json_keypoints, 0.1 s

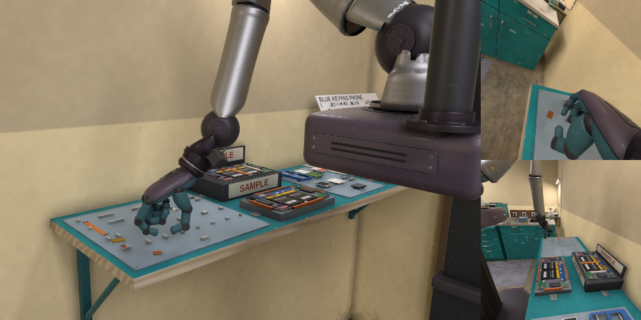R 415 230 28, 0 -1 -100, 47 88 -1, 11, tips 17 28 107, 17 66 108, 7 44 74, -10 40 66, -21 39 59. Base. Camera -255 677 355, 70 -68 -21, -69 -72 3
{"arm": {"points": [415.0, 231.3, 148.3, 407.6, 216.5, 28.5, 422.3, 244.3, 28.2], "thumb": [17.4, 28.4, 106.6], "index": [17.3, 65.9, 108.1], "middle": [6.6, 43.5, 73.7], "ring": [-9.8, 40.1, 66.2], "little": [-21.2, 39.1, 59.4]}, "base": [0.0, 0.0, 0.000]}

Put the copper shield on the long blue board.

{"arm": {"points": [411.6, 251.5, 141.5, 404.5, 237.4, 21.5, 417.5, 266.1, 21.5], "thumb": [17.4, 28.2, 107.1], "index": [17.0, 65.9, 108.0], "middle": [6.6, 43.5, 73.8], "ring": [-9.9, 40.2, 66.3], "little": [-21.0, 39.1, 59.8]}, "base": [-0.1, 0.1, 0.000]}
